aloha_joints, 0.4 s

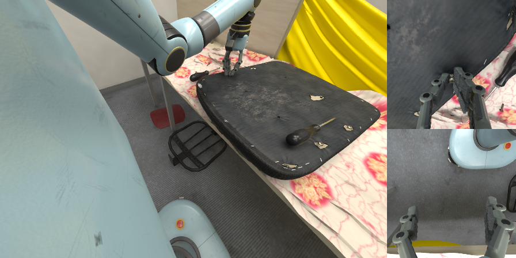R joints -24 0 133 0 -106 0, 217 -242 743, 0 0 -100, 0 100 0, 104. L joints 37 22 70 19 -105 18, 546 423 820, 1 0 -100, -43 90 0, 8. Torso joints 434. Camera 116 63 1104, 34 52 -78, 83 -55 0
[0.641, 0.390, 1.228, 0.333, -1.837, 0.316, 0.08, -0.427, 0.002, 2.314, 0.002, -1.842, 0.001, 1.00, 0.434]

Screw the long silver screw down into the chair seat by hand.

[0.637, 0.396, 1.232, 0.346, -1.837, -0.662, 0.08, -0.427, 0.001, 2.315, 0.001, -1.842, 0.001, 1.00, 0.434]
